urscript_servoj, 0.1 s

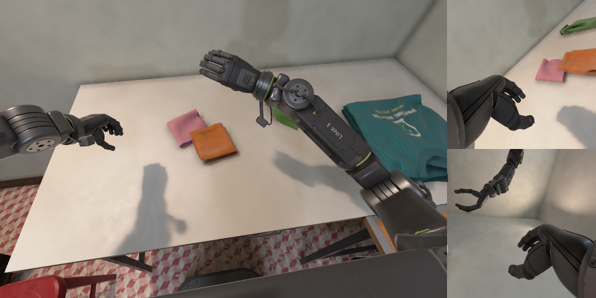R joints 33 37 -33 109 -66 23 74, 561 -48 1102, 80 54 -24, -30 72 63, 38, tips 13 14 104, 17 64 105, 3 65 105, -11 65 102, -23 67 91. L joints 105 67 -123 116 57 -34 55, 516 232 952, 4 -16 -99, -96 26 -8, 36, tips 13 -15 104, 17 -64 106, 3 -63 105, -11 -63 102, -23 -66 92. Torso joints 737. Base. Head -9 54. Camera 125 -10 1397, 57 -9 -81, -15 -99 0
servoj([0.5804, 0.6460, -0.5766, 1.8948, -1.1453, 0.4057, 1.2952]) # right
rq_move(136) # right
set_thumb([0.013, 0.014, 0.104]) # right
set_index([0.017, 0.064, 0.105]) # right
set_middle([0.003, 0.065, 0.105]) # right
set_ring([-0.011, 0.065, 0.102]) # right
set_little([-0.023, 0.067, 0.091]) # right
servoj([1.8289, 1.1629, -2.1476, 2.0295, 0.9925, -0.5864, 0.9649]) # left
rq_move(141) # left
set_thumb([0.013, -0.015, 0.104]) # left
set_index([0.017, -0.064, 0.106]) # left
set_middle([0.003, -0.063, 0.105]) # left
set_ring([-0.011, -0.063, 0.102]) # left
set_little([-0.023, -0.066, 0.092]) # left
set_torso([0.737])
set_base([0.000, 0.000, 0.0000])
set_head([-0.1509, 0.9480])

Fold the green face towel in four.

servoj([0.6774, 0.7194, -0.7073, 1.8314, -0.7998, 0.1205, 0.9493]) # right
set_index([0.018, 0.064, 0.105]) # right
set_middle([0.004, 0.065, 0.105]) # right
set_little([-0.024, 0.066, 0.092]) # right
servoj([1.8283, 1.1628, -2.1476, 2.0295, 0.9914, -0.5861, 0.9657]) # left
rq_move(140) # left
set_thumb([0.012, -0.015, 0.104]) # left
set_index([0.017, -0.064, 0.105]) # left
set_middle([0.003, -0.064, 0.105]) # left
set_little([-0.023, -0.065, 0.091]) # left
